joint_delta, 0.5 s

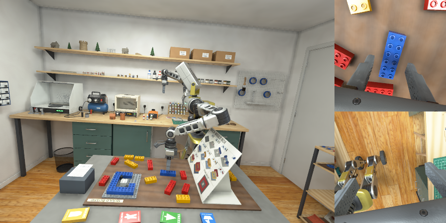R joints 9 127 20 104 -46 105 -156, 297 -358 1283, 0 0 -100, 0 -100 0, 110. L joints 73 100 -100 114 -99 64 11, 276 467 890, 2 0 -100, -8 -100 -1, 52. Torso joints 463. Base. Camera 373 1304 1379, -8 -98 -18, -100 7 7

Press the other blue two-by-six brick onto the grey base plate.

R501499500501500500500500 L494491497495502503500500 B500500500
